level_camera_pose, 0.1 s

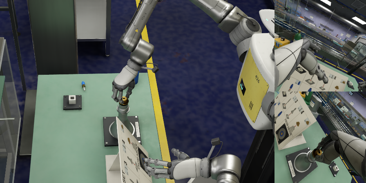R 31 1366 1285, 0 100 0, -74 0 -67, 22, tips 15 30 135, 26 67 136, 7 69 135, -11 43 71. L 159 1201 868, -57 44 69, 80 12 58, 104, tips 9 10 133, 25 -112 135, 6 -113 135, -11 -113 131. Base. Camera 1595, 5 72 70, 100 -7 0
R508841571500600500426500433022t500500500i500500500m500500500r500500500 L540800467443544569580512558104t500500500i500500500m500500500r500500500 B500500500

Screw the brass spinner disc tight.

R508841571500600500424500435004t502520495i499494498m499491498r500501497
